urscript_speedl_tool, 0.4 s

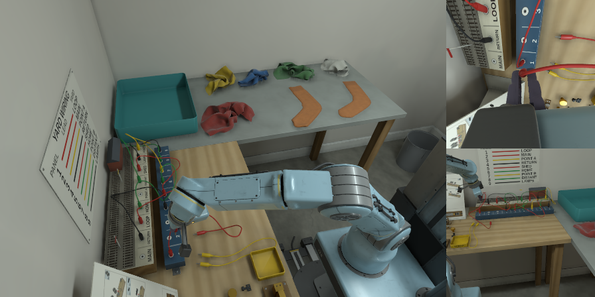R -135 714 421, -32 94 13, 86 23 45, 10. Base. Camera 865, 0 69 72, 100 0 0

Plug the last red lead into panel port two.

speedl(in_tool([0.050, -0.018, 0.074, 0.05, 0.58, -1.23]), a=5)
rq_move(254)
set_base([0.000, 0.000, 0.000])
